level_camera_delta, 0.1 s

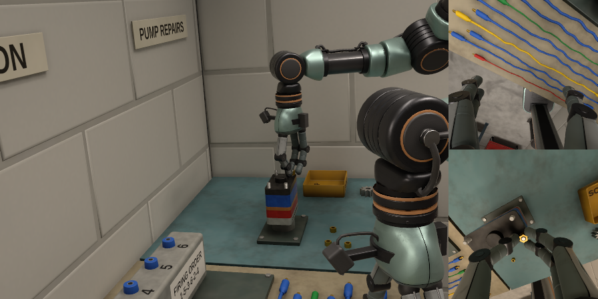R 128 381 1198, 0 100 0, 64 0 76, 6, tips 0 -14 146, 12 10 147, -12 8 146. L 158 358 486, 0 100 0, -18 0 98, 126, tips 0 75 145, 12 -74 147, -12 -74 147. Base. Camera 521, -2 26 97, 100 8 0

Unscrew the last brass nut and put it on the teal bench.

R500500500500473500497t500500500i500497500m500497500 L500500500 B500500500
